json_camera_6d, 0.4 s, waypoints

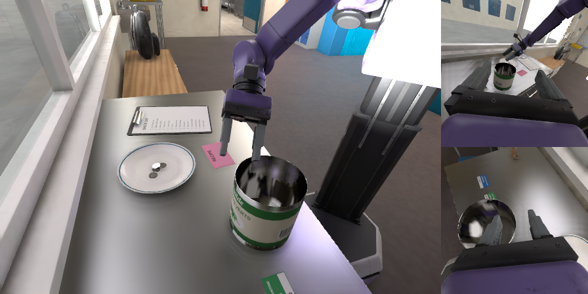R 39 11 467, -15 97 -17, -98 -17 -10, 56. L 417 -2 271, -89 -25 38, 45 -56 69, 94. Camera 1257, 5 -80 -60
{"right": {"position": [0.039, 0.011, 0.467], "rotation": [0.130, -0.153, -0.980, -0.980, -0.171, -0.103], "gripper": 0.056}, "left": {"position": [0.417, -0.002, 0.271], "rotation": [-0.039, -0.787, -0.616, 0.454, -0.563, 0.690], "gripper": 0.094}}

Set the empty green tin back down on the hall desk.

{"right": {"position": [0.041, -0.041, 0.467], "rotation": [0.131, -0.147, -0.980, -0.980, -0.168, -0.105], "gripper": 0.056}, "left": {"position": [0.417, -0.002, 0.271], "rotation": [-0.039, -0.787, -0.616, 0.453, -0.563, 0.691], "gripper": 0.094}}
